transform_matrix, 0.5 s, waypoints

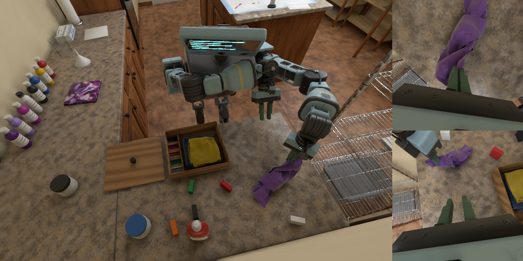R 466 117 1096, 56 -5 -82, -1 -100 6, 22. L 652 171 1019, 8 -11 -99, -77 -64 1, 2. Base. Camera 934 -255 1763, -57 7 -82, 19 98 -5
right matrix: 0.826 -0.010 0.564 0.466 0.023 -0.998 -0.051 0.117 0.564 0.055 -0.824 1.096; gripper: 0.022
left matrix: 0.635 -0.768 0.081 0.652 -0.760 -0.640 -0.110 0.171 0.136 0.009 -0.991 1.019; gripper: 0.002
base: 0.000 0.000 0.000

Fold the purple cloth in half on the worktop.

right matrix: 0.826 -0.010 0.564 0.467 0.022 -0.998 -0.050 0.116 0.564 0.054 -0.824 1.096
left matrix: 0.635 -0.768 0.080 0.652 -0.761 -0.640 -0.108 0.170 0.135 0.008 -0.991 1.019; gripper: 0.003
base: 0.001 0.027 0.000
